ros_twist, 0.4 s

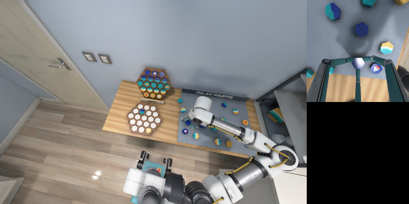R 469 -172 33, 0 0 -100, -95 31 0, 35, tips 0 -21 199, 21 13 199, -22 14 199. Base. Camera 131 9 879, 46 13 -88, 26 -97 -1

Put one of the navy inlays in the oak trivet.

twist: {linear: {x: 0.033, y: 0.174, z: 0.104}, angular: {x: 0.01, y: 0.00, z: -0.07}}
gripper: {position: 0.020}
thumb: {thumb_x: 0.000, thumb_y: -0.002, thumb_z: 0.003}
index: {index_x: 0.000, index_y: 0.000, index_z: 0.000}
middle: {middle_x: 0.000, middle_y: 0.000, middle_z: 0.000}
cmd_vel: {linear: {x: 0.000, y: 0.000}, angular: {z: 0.000}}
